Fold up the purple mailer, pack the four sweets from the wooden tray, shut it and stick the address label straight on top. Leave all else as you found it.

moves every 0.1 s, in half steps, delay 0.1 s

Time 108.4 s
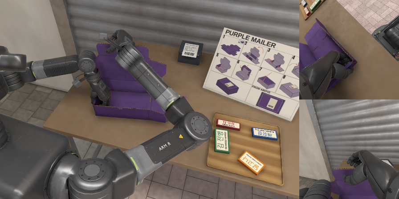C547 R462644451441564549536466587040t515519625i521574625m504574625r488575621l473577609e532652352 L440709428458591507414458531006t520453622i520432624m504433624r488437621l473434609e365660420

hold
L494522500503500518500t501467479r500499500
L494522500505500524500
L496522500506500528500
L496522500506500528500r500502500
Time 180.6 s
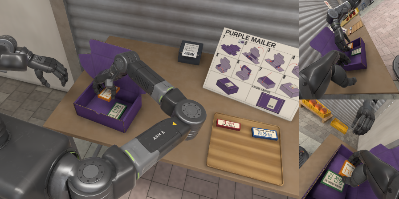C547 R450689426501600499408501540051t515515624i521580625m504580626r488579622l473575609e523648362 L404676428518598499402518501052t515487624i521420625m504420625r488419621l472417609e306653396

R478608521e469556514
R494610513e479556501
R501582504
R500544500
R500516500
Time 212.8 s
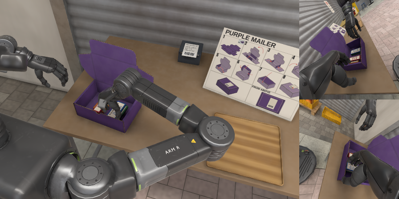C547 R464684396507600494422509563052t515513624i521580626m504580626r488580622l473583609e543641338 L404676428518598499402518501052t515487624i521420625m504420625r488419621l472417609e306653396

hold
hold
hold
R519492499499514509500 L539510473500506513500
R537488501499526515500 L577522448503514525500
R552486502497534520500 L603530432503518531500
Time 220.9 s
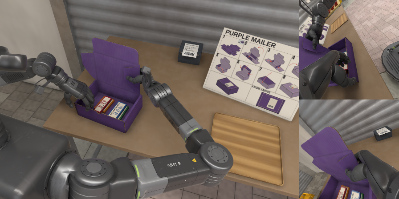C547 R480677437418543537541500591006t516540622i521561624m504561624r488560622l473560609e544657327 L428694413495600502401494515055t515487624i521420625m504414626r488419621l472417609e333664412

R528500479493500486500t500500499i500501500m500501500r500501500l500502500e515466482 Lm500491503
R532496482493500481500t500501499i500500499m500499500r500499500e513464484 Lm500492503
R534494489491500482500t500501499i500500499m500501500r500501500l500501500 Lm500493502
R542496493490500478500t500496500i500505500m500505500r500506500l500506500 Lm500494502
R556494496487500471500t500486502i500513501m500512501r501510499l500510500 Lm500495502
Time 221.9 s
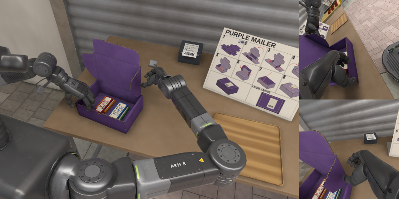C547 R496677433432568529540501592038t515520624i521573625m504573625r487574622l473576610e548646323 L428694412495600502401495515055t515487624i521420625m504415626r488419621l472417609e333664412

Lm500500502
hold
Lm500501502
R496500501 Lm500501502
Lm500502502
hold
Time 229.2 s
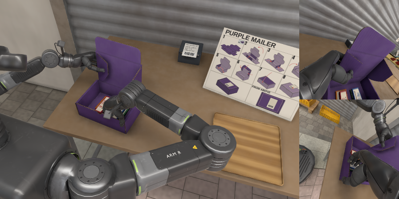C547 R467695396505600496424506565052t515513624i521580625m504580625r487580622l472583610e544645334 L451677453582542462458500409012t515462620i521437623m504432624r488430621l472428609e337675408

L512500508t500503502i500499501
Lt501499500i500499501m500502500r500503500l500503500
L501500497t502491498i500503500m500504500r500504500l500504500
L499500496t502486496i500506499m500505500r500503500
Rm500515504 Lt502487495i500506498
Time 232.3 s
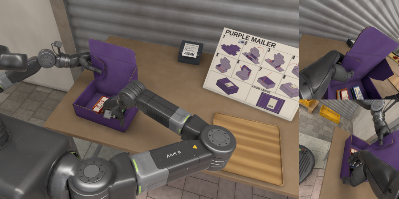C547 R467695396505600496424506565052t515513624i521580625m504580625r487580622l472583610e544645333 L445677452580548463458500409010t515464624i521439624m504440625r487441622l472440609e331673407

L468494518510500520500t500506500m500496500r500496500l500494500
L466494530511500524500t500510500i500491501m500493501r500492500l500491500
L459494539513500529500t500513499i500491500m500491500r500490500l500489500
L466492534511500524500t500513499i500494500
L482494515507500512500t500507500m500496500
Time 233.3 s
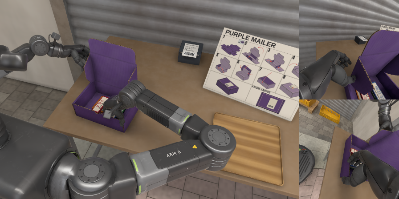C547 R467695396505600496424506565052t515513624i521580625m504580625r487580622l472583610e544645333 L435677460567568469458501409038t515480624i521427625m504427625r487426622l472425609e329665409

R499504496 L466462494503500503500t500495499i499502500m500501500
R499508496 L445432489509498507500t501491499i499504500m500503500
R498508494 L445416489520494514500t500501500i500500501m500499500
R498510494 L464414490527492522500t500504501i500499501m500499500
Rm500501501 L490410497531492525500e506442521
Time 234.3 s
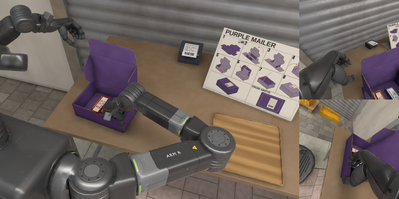C547 R467697395505600496424506565052t515513624i521580625m504581625r487580622l472583610e544647333 L428642461543590505465522409036t515479625i521428626m504428625r487427622l472425609e332643417

L555434482531492527500
L566454471531490525500
Rm500499500 L578472463531490525500
L581490459528492524500e595460516
L587508457522494519500e595470509
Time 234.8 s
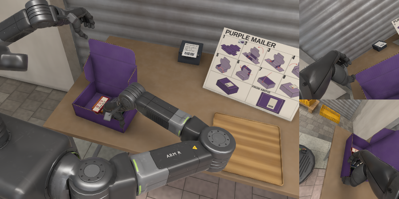C547 R467697395505600496424506565052t515513624i521580625m504581625r487580622l472583610e544647333 L444632455522592531465537414036t515479625i521428626m504428625r487427622l472425609e353631423

L580514464516496513500e585482505
L551512477508498505500
hold
hold
hold
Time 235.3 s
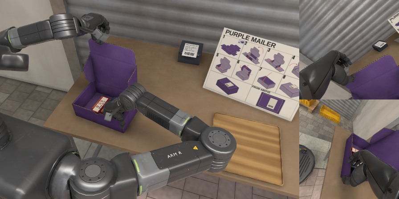C547 R467697395505600496424506565052t515513624i521580625m504580625r487580622l472583610e544647333 L455635451516591538465541416036t515479625i521428626m504428625r487427622l472425609e365629423

hold
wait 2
R499498496m500501500 L497498497
L495498498
R499498496
hold
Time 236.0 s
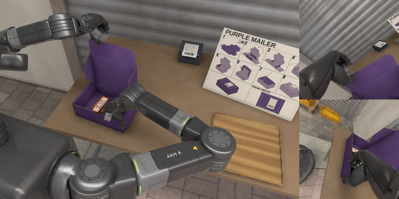C547 R467697395505600496424506565052t515513624i521580625m504581625r487580622l472583610e544646333 L455635451516591538464541416036t515479625i521428626m504428625r487427622l472425609e364629423

hold
R499502498m501499499
R499506498
R499506498
R497502499
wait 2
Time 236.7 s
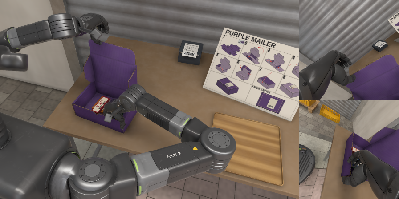C547 R467698395505600496424506565052t515513624i521580625m504580624r487580622l472583610e544647333 L454635451516591538464541416036t515479625i521428626m504428625r487427622l472425609e364629423

R497504499m500500501
R497508499
hold
hold
Rm500499500
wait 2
R499504498
R499508498
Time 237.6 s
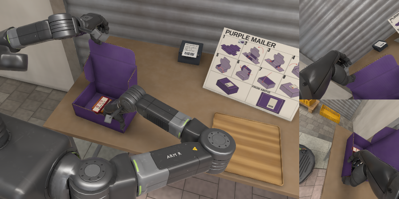C547 R467700395505600497424506565052t515513624i521580625m504580625r487580622l472583610e544648333 L454635451516591538464541416036t515479625i521428626m504428625r487427622l472425609e364629423

R499508498
hold
hold
Ri499501501
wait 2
R500484500
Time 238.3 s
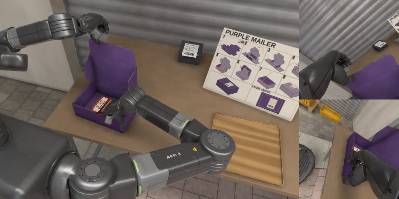C547 R467701395505600497424506564052t515513624i521581626m504580625r487580622l472583610e544648332 L454635451516591538464541416036t515479625i521428626m504428625r487427622l472425609e364629423

R500468500i499499499
R497456499
R495456498
R489470498497496499500
R480484499497494497500
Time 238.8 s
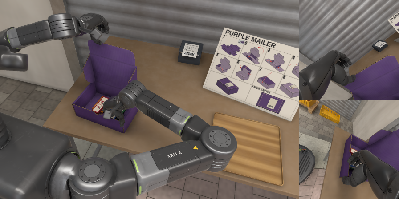C547 R467693395505600496423507564052t515513624i520580625m504580625r487580622l472583610e544645334 L455635451516591538464541416036t515479625i521428626m504428625r487427622l472425609e364629423

Ri501500500
R491496499497498499500m500501500
hold
hold
hold
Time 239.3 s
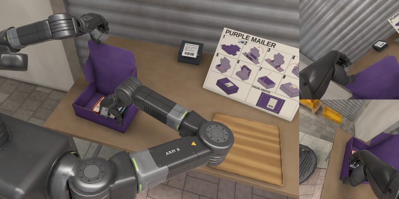C547 R465692395507600494422509562052t515513624i521580625m504581625r487580622l472583610e543645336 L455635451516591538464541416036t515479625i521428626m504428625r487427622l472425609e364629423

R500504500
R501510502
R500516500
R497516499
R497514499
R499516498
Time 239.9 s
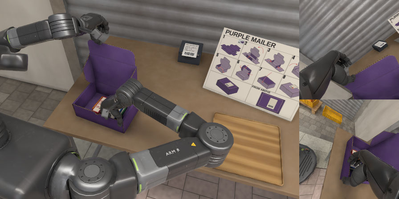C547 R465695395506600495422508562051t515513624i521580625m504579624r487580622l472583610e543646336 L454635451516591538464541416036t515479625i521428626m504428625r487427622l472425609e364629423

R500516496
hold
Rm500504503 L500498500
hold
Rm499505504
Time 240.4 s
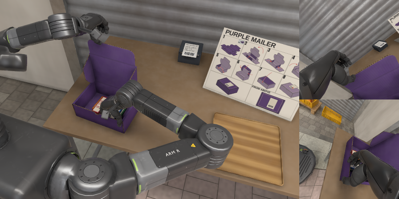C547 R465695396505600496422507562051t515513624i521580625m504578623r487580622l472583610e543647336 L454635451516591538464541416036t515479625i521428626m504428625r487427622l472425609e364629423

R502506495
R502496495m499506504
R500490494
R497492493m500505503
R495498493e501492502 L497496493
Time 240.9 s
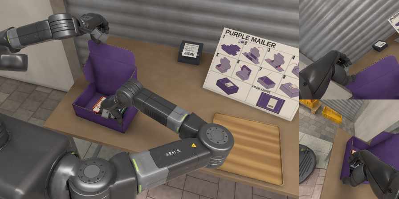C547 R465694395506600495422508562053t515513624i521580625m503582627r487580622l472583610e543646336 L455635451516591538464541416036t515479625i521428626m504428625r487427622l472425609e364629423

R495506493m500502500 L493498481504500499500
R496514495 L492514479506502498500t500499500i500501500m500501500r500501500l500501500
R498520494 L496544489507500497500
R499522496m501501500 L498572501507500495500t500497499i500503499r500502500l500502500
R500520496 L500588506507500495500t500498500i500501500m500501500e483552500
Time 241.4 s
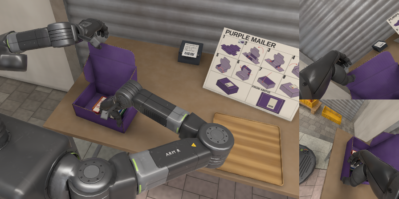C547 R464695395506600496422507562052t515513624i521580625m503581625r487580622l472583610e543646335 L454642449518589542465546418034t515478624i521429626m504428625r487428622l472426609e362634423

L499578503513500495500t500499500i500501500m501500500r500503500l500503500
R502518493 L497554493522500492500t500494499i500504499m500502500
L494528483529500487500t500498500i500503500r500503500l500502500
Rm501504504 L489514476533500486500t500496500i500503500m500501500l500503500
L489508476537500484500t501487497i500507499m500503499r500504500l500501500
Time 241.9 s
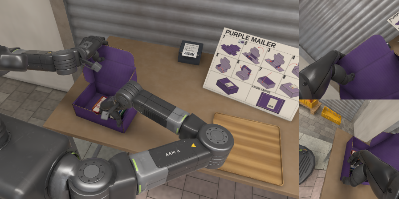C547 R464695395505600497422506562052t515513624i521580625m504580624r487580622l472583610e543646335 L453654447525577558469563429027t515474624i521433625m504430625r487432622l472429609e358645423

L491508482537500484500t502473491i500514496m500507498l500502500e487528494
L496508489537500484500t504465484i500518493m500510497l500503500e490528495
Rm500505504 L498508494538500482500t503473488i500512496m500506498l501504500e493528494
L499506498538500482500i499508498m500506499r500504500l501506500
L500502500538500482500t502483493r500505500
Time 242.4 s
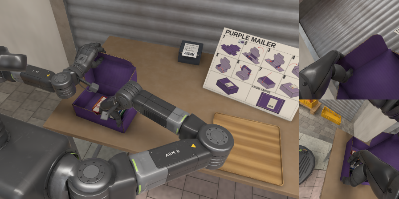C547 R464695395505600497422506562051t515513624i521580625m505579625r487580622l472583610e543646335 L452655445534552578479585452001t516458620i521445622m504440622r487436622l473432609e356652421

Rm499506504 L501502502537500484500t501485494i499507498r500505500l500504500
L501504502535500485500t501489497i500504500m500500501r500504500l500501500
Rm499507503 L501502502526500488500t500495499i501501500m500498501
L501500502514500493500t500499500i501498501m500497502
L500494500i500499500m500499500
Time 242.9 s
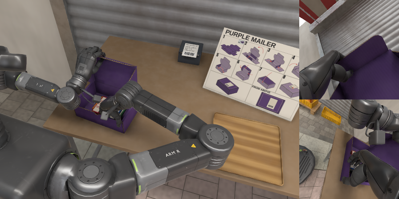C547 R464695395505600497422506562051t515513624i521580625m504579625r487580622l472583610e543646335 L452655445538530588488595473004t516462622i521445623m504441623r487442622l473435609e356657420

Rm500508503 L499492496t500498499i499501500m500502499r500499500
L493480488500500500500t500498499i499501499m500501499r500498500l500499500e500486504
L489462476494500502500t500498499i500500499m500499500r500497500l500498500e498476507
L486446467491500503500m500499500e499468509
L482440464489500504500t501496498i500499500m500498500r500498500l500498500e500468506
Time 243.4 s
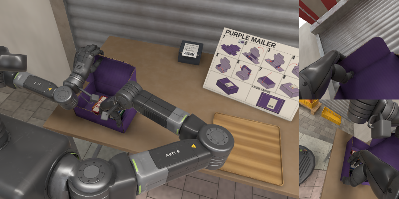C547 R464695395505600497422506562051t515513624i521580625m505579625r487580622l472583610e543646335 L451649441538533586487594470011t515468624i520443623m504441623r487440622l472433609e356654421

Rm499509504 L480434458491500503500t501500498i500493501m500493500r500493500l500494500e505466507
L477426451t500513501i500483502m500486502r501490500l500489500e511464507
L484426463t499515502r500490500l500492500e513464506
L497434491r500492500e508464505
Rm500509503 L504456511t500505501m500497501
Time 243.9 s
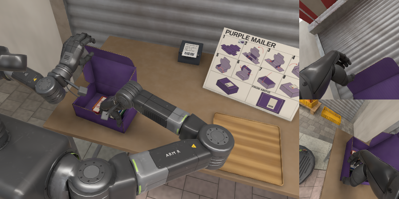C547 R464695395505600497422505562052t515513624i521580625m504580625r487580622l472583610e543646335 L447632432537537585485593466036t515478624i520427625m504427625r487428622l472423609e357645423

hold
hold
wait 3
L501500502
Rm501509503 L500500504
hold
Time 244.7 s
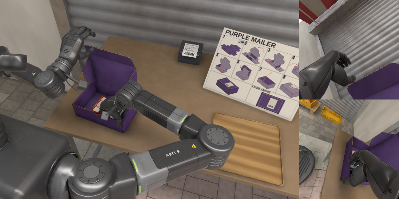C547 R464695395505600497422505562052t515513624i521580625m504580625r487580622l472583610e543646335 L448630434537537585485593466039t515480624i520426625m504426625r487426622l472423609e357643423

L499500503
hold
hold
Rm500510503 L512500521504500499500t500504500i501496500m500496500r500496500l500497500
L522500541507498497500
L529500555509500497500e504504499
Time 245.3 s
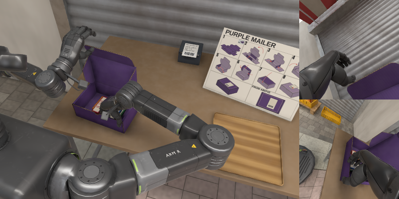C547 R464695395505600498422506563052t515513624i521580625m504580625r487580622l472583610e543646335 L449630437537536586486593467043t515482624i521424625m504424625r487423622l472421609e357644423

L528502552509500497500e504500500
L515510529
L503520501
L490524480
L485528471
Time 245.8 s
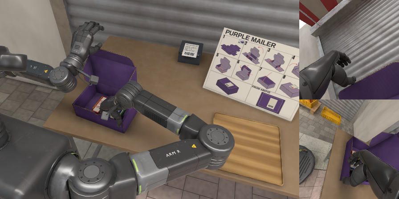C547 R464695395505600497422505562052t515513624i521580625m504580625r487580622l472583610e543646335 L453632443537531588488595472046t515483624i521422625m504422625r487422622l472420609e358646422

L484534470502500499500
L487542471504500499500t500505501e499524496
L488552473504500499500t500507501e498528494
L489558476504500499500t500510501e498530494
L495556491t501511501
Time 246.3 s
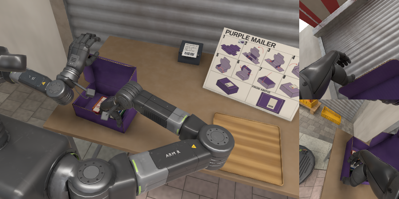C547 R464695395505600497422506563052t515513624i521580625m504581625r487580622l472583610e543646335 L450641436538528588489596474041t514478624i521422625m504422625r487422622l472420609e357652421

Rm500509504 L500550506498500501500t501511501
L503540514489500504500t501510500
L503530514478498510500
L504518511469498514500
L508510510463500516500e508482505
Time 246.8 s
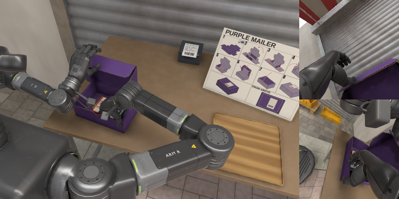C547 R464695395505600498422505562052t515513624i521580625m504580625r487580622l472583610e543646335 L450651436536537585485593466049t515486625i521422625m504422625r487422622l472420609e357656421

L511506511461500517500t500505500e509476507
Rm500510503 L511506511461500517500e511478507
L511508513461500517500t501504500e512482504
L511510513461500517500t502503500e512482504
L511508513461500517500e515482505
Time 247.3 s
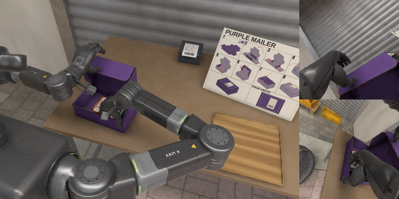C547 R464695395505600497422506562052t515513624i521580625m504580625r487580622l472583610e543646335 L452654438529567568474574438050t514486624i521422625m504422625r487422622l472420609e360650422

L511510511461500517500t502502500e517482504
L509512512461500517500
L511510511461500517500
Rm500510503 L510512509461500517500t502501501
L510512509461500517500
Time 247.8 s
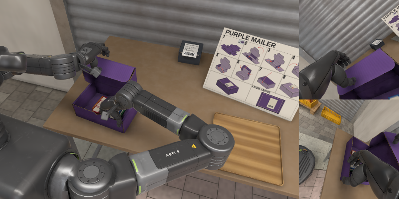C547 R464695395505600497422506562052t515513624i521580625m504580625r487580622l472583610e543646335 L454657439518589542465545418050t514487624i521422625m504422625r487422622l472420609e365646423

L508514510461500517500t503500501
L508514510463500516500t503499500
L507518506471500513500
L505520502479500508500t502498500
L507524502483500506500t502498500
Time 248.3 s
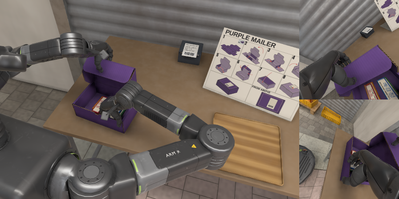C547 R464695395505600497422505562052t515513624i521580625m504580625r487580622l472583610e543646335 L456661440505599513461514409050t515487625i521422625m504422625r487422622l472420609e370645423

L505522502485500506500t502497500
L504516500489500504500t503495500
Rm500510503 L502504499493498503500t504493500
L502496499494498502500t505492500
L502492499496500501500t505493500e507486502
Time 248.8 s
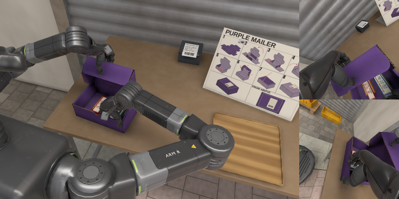C547 R464695395505600497422506562052t515513624i521580625m504580625r487580622l472583610e543646335 L456662439501600501461502408049t514486624i521422625m504422625r487422622l472420609e373645422

L502494499498500501500t504495500
hold
hold
Lt502497500i499501501m500501500
hold
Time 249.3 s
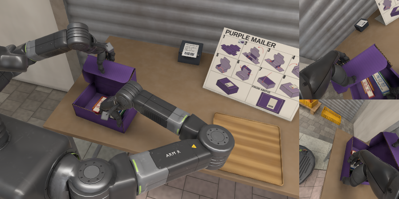C547 R464695395505600497422505562052t515513624i521580625m504580625r487580622l472583610e543646335 L457661438500600500460500408047t517483624i521421625m504421626r487421622l472420609e374643423

R514504493t500501500i500499500m500504502r500499500l500499500 Lt501498500
R541478489 Li500502500
R574462487m500501501 L498500501t500498500
R601462486m500496499
R609478500501498504500m500495499 Lt499499500
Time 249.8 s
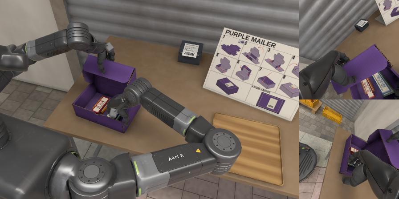C547 R477690393506600495422508562052t515514625i521579625m504583627r487580622l472582610e547643325 L457661439500600500460500408046t517483625i521422626m504422626r487421622l472420609e374643423

R604490532505496513500m500496499e513496448 Li500501499
R587496568508494521500
R571502593510492526500
R554506606510490528500
R548508612511490530500 Lt499498499
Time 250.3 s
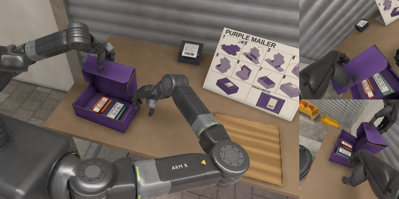C547 R497689409488599501419490557050t515514624i521579625m504580626r487580622l472582610e547646324 L457661439500600500460500408047t516484625i521423625m504422626r487421622l472420609e374643423

R539512616511490530500
R529518617511490530500e447538603 Lt499499499
R499526607511492530500 Li501500500
R457534586513492529500
R422542565513492529500 Lt499498500
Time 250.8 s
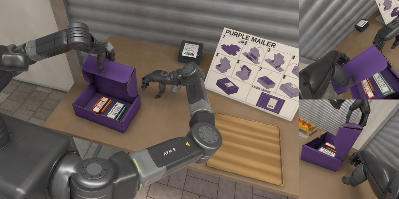C547 R499694436461592507421463548050t515514624i521579625m504580626r487580622l472582610e534657347 L457661439500600500461500408047t516485624i521422625m504422626r487421622l472420609e373643423

R403546549511492530500 Lt499498501
R397550538508494522500e435548548 L495504491
R395554533505496513500e438538540 L490512478i499500501
R413542519504498505500e456528525 L483524466t499498500i499500500
R447524501e484520504 L480532456
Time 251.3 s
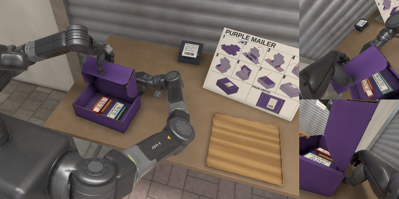C547 R475706446446584510426447541050t515514624i521579625m504580626r487580622l472582610e519668358 L455663435500600500461500408047t515484625i521422626m504422626r487421622l472420609e372644423

R481504488 L480536456t499501500i500499500m500498500r500499500l500498500
L481540456t498501500e485522499
L482546458504500499500t498502500i500498500m500498499r500498500l500498500e478518499
L481550460513500495500t499502500
L480554463521500492500t499503500i500497500m500497500r500497500l500497500
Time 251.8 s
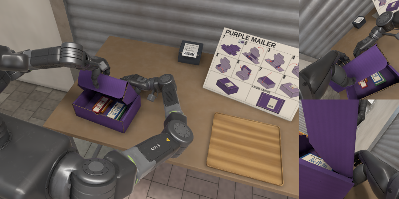C547 R472707444446584510426447541050t515514624i521579625m504580626r487580622l472582610e520669356 L451673426502600504461504408053t514487625i521419625m504419625r487420622l472418609e368650422

L480558465522500492500
L484556468526500490500
L487554471529500487500t500498500r500501500l500502500
L488546474527500488500t501491500i500504500m500502500r500505500l500505500
L491536482518500491500t501489500
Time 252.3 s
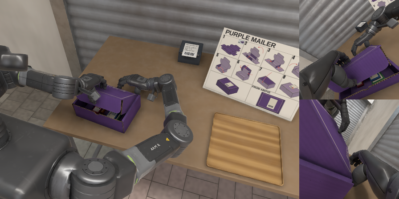C547 R472707444446584510426447541050t515514624i521579625m504580626r487580622l472582610e520669357 L448685419511596526462528412061t514492625i521416625m504416625r487419622l472418609e364659420

L493526488511500496500m500503500r500501499
L494522489507500497500t501491499i500504500m500503500r500501499
L495518493506500498500
Lm500504500
Lt500494500m500503500
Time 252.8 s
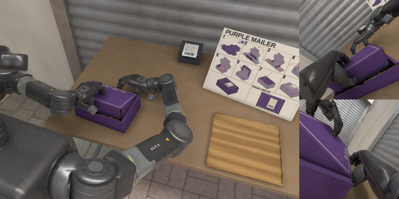C547 R472706444446584510426447541050t515514624i521579625m504580626r487580622l472582610e520669357 L447689417514593533463536414057t515489624i521417625m504416625r487420621l472420609e363662419

L499502498
hold
L499502496t500495500i500503500m500502500
L499504492t500498500i500501500m500501500
L500506487496500501500t500501500i500499500m500499500r500499500l500499500
L496508484494502502500t500501500i500499500m500499500r500498500l500498500
L496508482493502503500e502500499
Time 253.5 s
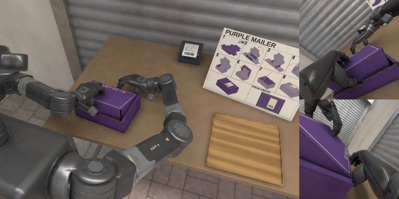C547 R472707445446584510426447541050t515514624i521579625m504580626r487580622l472582610e520669357 L447690416513594532463535414063t514493625i521415625m504414625r487419621l472419609e364663419

L492512479491500503500t501500500i500499500m500499500r500498500l500498500
L492514478489500504500t500504500i500497500m500497500r500496500l500496500
L489518476489500504500t500507500i500494500m500494500r500490500l500489499
L490516480489500504500t500504500i500496500m500497500r500493500l500492499
L492518484489500506500t500503500i500496500m501498500r500494500l500494499
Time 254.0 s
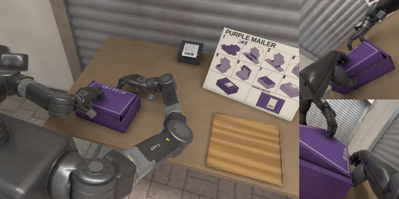C547 R472707444446584510426447541050t515514624i521579625m504580626r487580622l472582610e520669356 L446694411511596525462527412074t515496625i521408625m504406625r487411621l472409609e364665418

L493516488489500506500t500502500i500497500m501499500
L494518489489500504500i500498500
L494516489491500503500i500501500m500502500l500497499
Li500502500
L499504496i500502500m500504500
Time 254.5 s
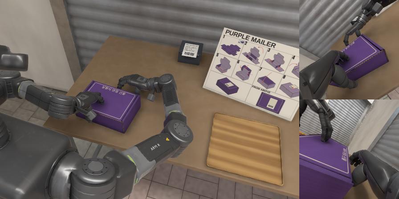C547 R472707444446584510426447541050t515514624i521579625m504580626r487580622l472582610e520669357 L444698408507598517461519410080t515499625i521406625m505402625r487408621l472407608e363667417

L499504498498500501500m499506500
Li500501500m499507500
Li500501500m500507500
Lm500508501
hold
R508474499t500505500i500494500m500494500r500494500l500496500 L497480497496502501500t500496500i500506500r500506500l500504502e500484506
R524436502t500511500i500489500m500489500r500489500l500490500 L495442498496504501500m500506501e503464514
R536408499499506498500t500510499i500495500m500497499r500494500l500494500 L483416511497512503500i500505500m500505500r500506500l500504501
